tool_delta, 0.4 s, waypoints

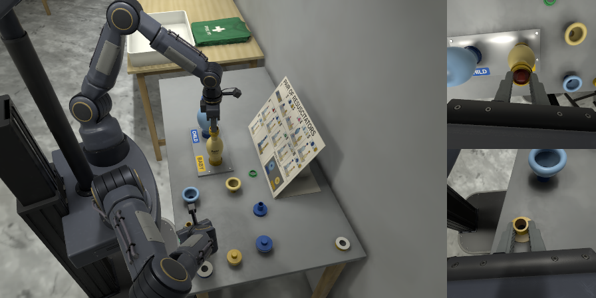R -129 997 584, -30 73 61, 90 0 44, 20. L -45 817 913, 0 100 0, 3 0 -100, 27. Base. Camera 1749, -1 72 70, 100 1 0

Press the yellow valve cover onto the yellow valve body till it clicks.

R574525462499499502488 L484476452500500499500 B500500500
